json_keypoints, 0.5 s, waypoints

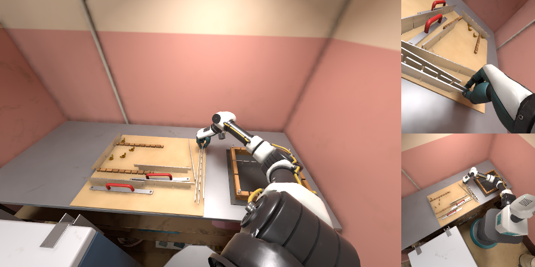R 459 -497 51, 4 3 -100, 80 60 5, 0, tips 15 39 124, 17 53 126, 7 44 69, -10 40 61, -21 40 56. Base. Head -45 38. Camera 66 -68 630, 53 -56 -64, -71 -70 2
{"arm": {"points": [454.1, -500.4, 171.0, 450.7, -502.6, 50.6, 466.8, -490.7, 51.6], "thumb": [15.2, 39.4, 124.2], "index": [17.1, 52.8, 125.7], "middle": [6.5, 44.0, 69.2], "ring": [-9.8, 40.3, 61.4], "little": [-20.9, 40.1, 55.6]}, "base": [0.0, 0.0, 0.000], "head": [-0.794, 0.665]}

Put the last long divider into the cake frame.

{"arm": {"points": [457.6, -505.4, 172.4, 457.0, -510.3, 52.1, 473.0, -498.3, 53.2], "thumb": [16.0, 48.0, 121.4], "index": [18.3, 44.5, 122.9], "middle": [6.6, 44.0, 63.9], "ring": [-9.7, 41.2, 57.5], "little": [-21.4, 41.0, 51.8]}, "base": [-0.3, 0.2, 0.000]}
